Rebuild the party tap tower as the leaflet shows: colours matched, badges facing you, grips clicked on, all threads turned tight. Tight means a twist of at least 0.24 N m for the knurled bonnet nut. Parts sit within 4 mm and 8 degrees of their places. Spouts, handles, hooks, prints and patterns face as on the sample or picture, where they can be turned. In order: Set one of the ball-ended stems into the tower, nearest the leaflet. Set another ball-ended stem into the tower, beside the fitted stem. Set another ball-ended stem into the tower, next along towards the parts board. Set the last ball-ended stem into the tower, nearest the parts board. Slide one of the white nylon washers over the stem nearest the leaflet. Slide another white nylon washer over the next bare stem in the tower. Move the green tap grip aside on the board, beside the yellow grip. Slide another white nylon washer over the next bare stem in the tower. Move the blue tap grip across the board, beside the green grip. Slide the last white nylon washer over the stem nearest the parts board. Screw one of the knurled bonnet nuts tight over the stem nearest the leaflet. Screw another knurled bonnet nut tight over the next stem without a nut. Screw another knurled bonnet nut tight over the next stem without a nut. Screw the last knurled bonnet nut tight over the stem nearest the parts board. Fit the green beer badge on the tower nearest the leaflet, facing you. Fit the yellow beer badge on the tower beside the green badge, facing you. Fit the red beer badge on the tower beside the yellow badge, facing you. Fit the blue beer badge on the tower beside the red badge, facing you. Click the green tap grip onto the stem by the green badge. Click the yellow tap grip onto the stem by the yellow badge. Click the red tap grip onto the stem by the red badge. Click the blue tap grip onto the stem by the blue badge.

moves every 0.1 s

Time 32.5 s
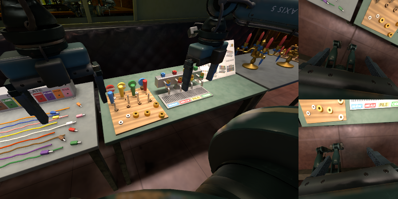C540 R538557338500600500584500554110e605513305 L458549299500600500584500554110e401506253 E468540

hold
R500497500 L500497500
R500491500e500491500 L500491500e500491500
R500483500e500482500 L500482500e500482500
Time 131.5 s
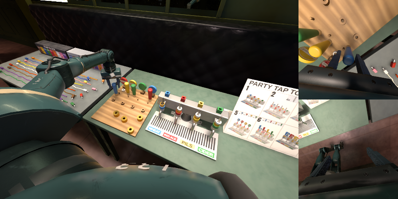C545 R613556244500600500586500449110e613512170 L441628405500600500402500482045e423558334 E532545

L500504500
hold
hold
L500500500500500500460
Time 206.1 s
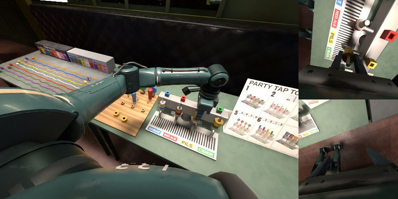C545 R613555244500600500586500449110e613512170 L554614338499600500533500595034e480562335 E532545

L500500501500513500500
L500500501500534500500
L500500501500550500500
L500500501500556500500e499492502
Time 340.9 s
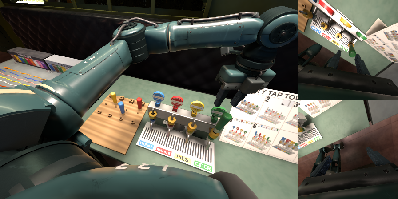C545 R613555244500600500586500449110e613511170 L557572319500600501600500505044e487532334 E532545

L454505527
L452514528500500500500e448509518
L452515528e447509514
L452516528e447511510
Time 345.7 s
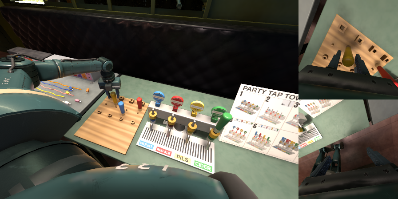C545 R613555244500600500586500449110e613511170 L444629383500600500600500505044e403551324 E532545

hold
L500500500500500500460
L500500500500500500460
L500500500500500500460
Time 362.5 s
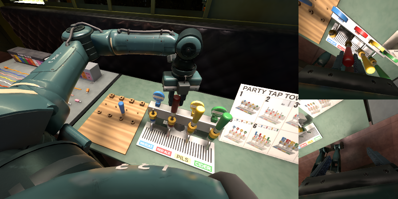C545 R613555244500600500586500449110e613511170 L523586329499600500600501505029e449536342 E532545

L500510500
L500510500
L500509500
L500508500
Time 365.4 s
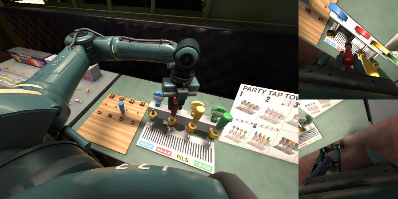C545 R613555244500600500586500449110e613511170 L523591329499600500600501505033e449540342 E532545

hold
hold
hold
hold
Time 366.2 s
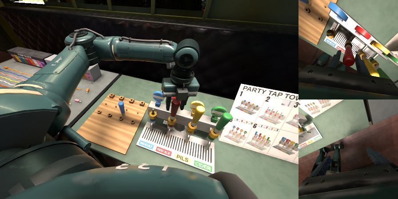C545 R613555244500600500586500449110e613511170 L523591329499600500600501505044e449540342 E532545

hold
hold
L500494500
L500486501
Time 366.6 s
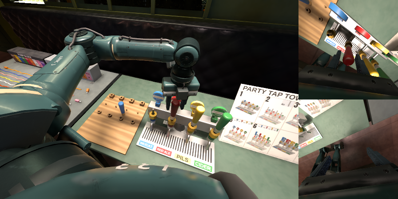C545 R613555244500600500586500449110e613511170 L523590329499600500600501505044e449539342 E532545

L500473501e502483499
L497463502
L485466508
L472478515
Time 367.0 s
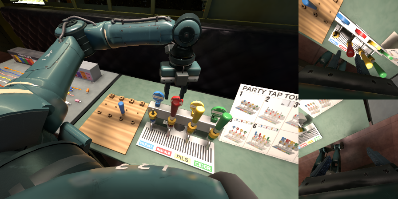C545 R613555244500600500586500449110e613511170 L518577331500600500600500505044e446533342 E532545

L462499521
L458517523
L456526523
L457527523
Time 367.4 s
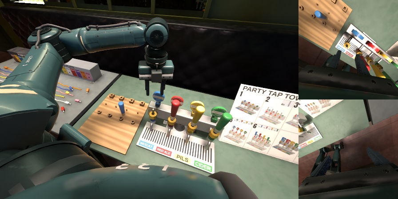C545 R613555244500600500586500449110e613511170 L501583340500600500600500505044e429537338 E532545

L457527523
L457527523
L456527523
L456527523
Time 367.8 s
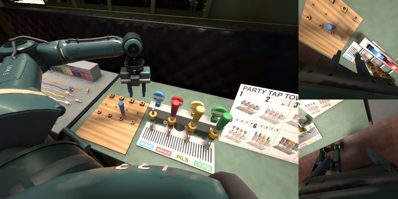C545 R613555244500600500586500449110e613511170 L483595350500600499600500505044e412542331 E532545

L457526523
L457526523
L460527521
L465528519
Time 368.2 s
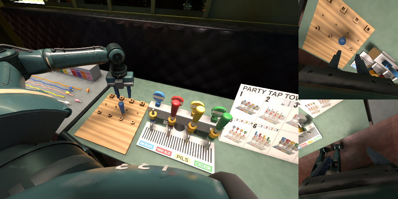C545 R613555244500600500586500449110e613511170 L467605358500600499600500505044e401544322 E532545

L475527513
L485524508
L493518504
L497512502
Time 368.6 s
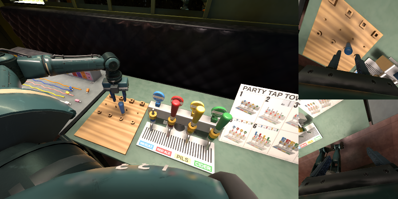C545 R613555244500600500586500449110e613511170 L459615362500600499600500505044e399545320 E532545

L500506500e500497501
hold
hold
hold
hold
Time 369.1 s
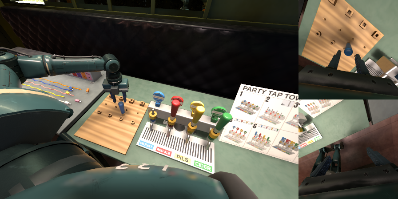C545 R613555244500600500586500449110e613511170 L459616362500600500600500505044e399545320 E532545

L500504500
L500509501
L500516501
L500521500
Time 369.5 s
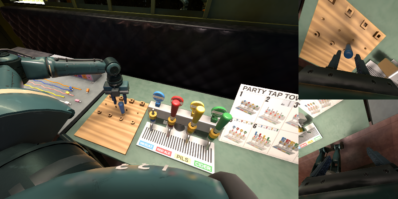C545 R613555244500600500586500449110e613511170 L459621362500600500600500505044e400546321 E532545

L500522499
L500520500
L500515501
L500509500
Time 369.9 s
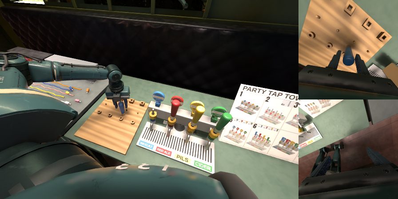C545 R613555244500600500586500449110e613511170 L459629362500600499600500505044e401548322 E532545

L500504500
hold
hold
L500500500500500500460
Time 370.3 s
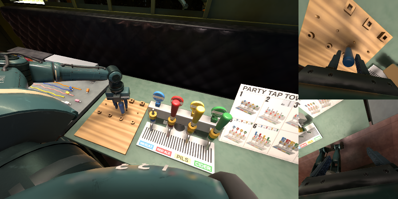C545 R613555244500600500586500449110e613511170 L459629362500600500600500505044e401548322 E532545

L500500500500500500460
L500500500500500500461
hold
hold
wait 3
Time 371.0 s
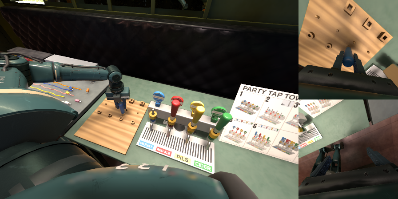C545 R613555244500600500586500449110e613511170 L459629362500600500600500505029e401548322 E532545

L500494500
L501486499
L504474498
L509464495
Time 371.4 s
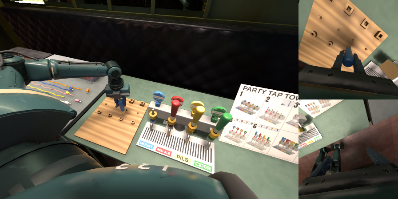C545 R613555244500600500586500449110e613511170 L460622362500600500600500505029e400547322 E532545

L517459490
L526459484
L533462481
L536465479e517492515
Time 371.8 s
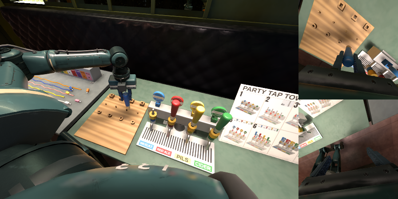C545 R613555244500600500586500449110e613511170 L472605355500600500600500505029e402544324 E532545

L537467477500500500500
L537467477
L537467477
L537467478
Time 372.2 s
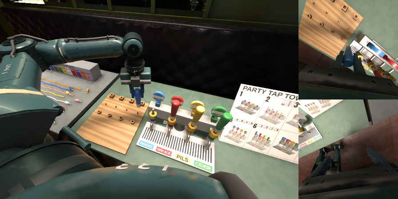C545 R613555244500600500586500449110e613511170 L487591345500600500600500505029e412541331 E532545

L535470479
L532474480
L527485483
L521496487e520493507
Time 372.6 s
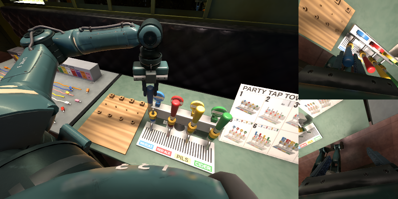C545 R613555244500600500586500449110e613511170 L500582338499600500600501505029e424537337 E532545

L512505493e512498504
L504507498e504501501
L501506499e499501500
Le500501500
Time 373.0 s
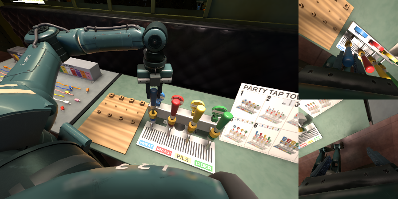C545 R613554244500600500586500449110e613511170 L502583336499600500600501505029e428536338 E532545

hold
hold
hold
hold
L499503500
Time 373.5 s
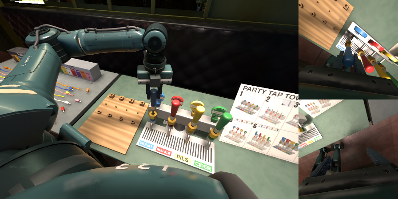C545 R613555244500600500586500449110e613511170 L502584336500600500600500505029e427537338 E532545

L499506500
L500509500
L500510501
L500510500
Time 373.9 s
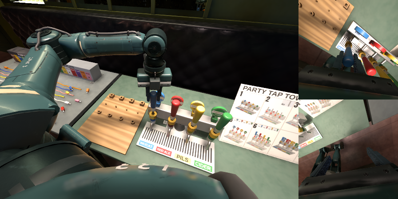C545 R613555244500600500586500449110e613511170 L502588336499600500600501505029e427538338 E532545

L500509500
L500508500
L500507500
hold
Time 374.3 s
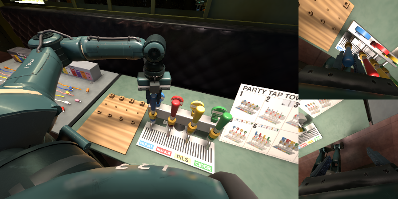C545 R613555244500600500586500449110e613511170 L502591337500600500600500505029e427540338 E532545

hold
hold
L500504500
L500508500
L500512500
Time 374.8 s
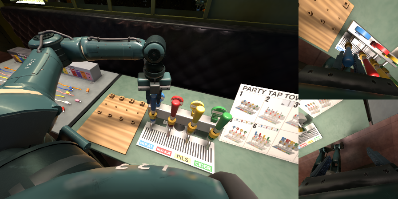C545 R613555244500600500586500449110e613511170 L502591337500600501600500505029e427540338 E532545

L500517500
L500519500
L499520500
hold
hold
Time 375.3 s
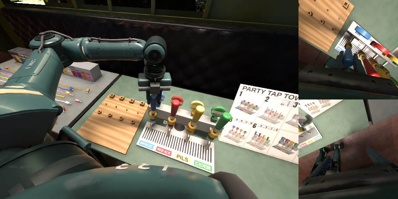C545 R613555244500600501586500449110e613511170 L502592337500600501600500505029e427540339 E532545

L499517500
L499513500
L499506500
L499500500
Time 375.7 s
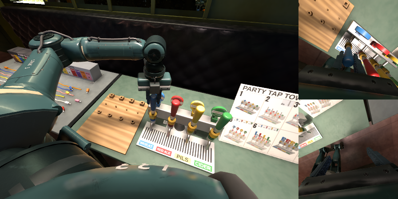C545 R613555244500600500586500449110e613511170 L502591337500600501600500505029e427540338 E532545

L500497500
L500495500
L500495500
hold
hold
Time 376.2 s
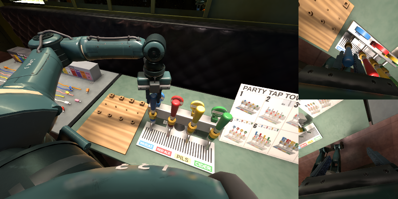C545 R613555244500600500586500449110e613511169 L502591337500600500600500505029e427540338 E532545

hold
L500499499
L500502499500500500516
hold
hold
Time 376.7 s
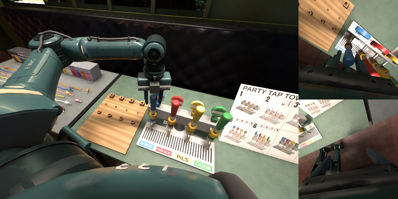C545 R613555244500600500586500449110e613511170 L502591337500600500600500505045e427540338 E532545

hold
hold
hold
L500494500
